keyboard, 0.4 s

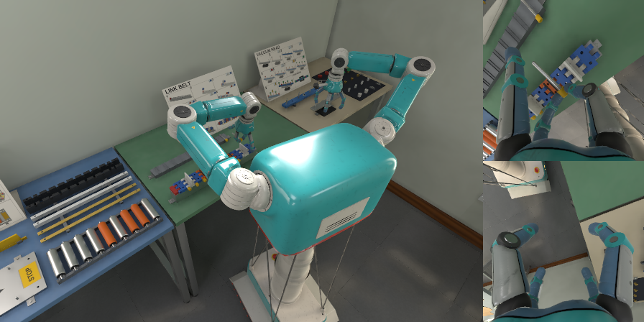R 418 702 1109, 2 100 0, 44 -1 90, 96, tips 0 -55 123, 55 0 123, 0 54 123, -55 0 123. L 16 802 963, -14 98 17, 76 0 65, 7, tips 0 11 123, 81 0 120, 0 -10 122, -76 0 122. Base. Camera 951, 2 70 72, 100 -2 0

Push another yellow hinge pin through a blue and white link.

L> d45 f35 s50 x7
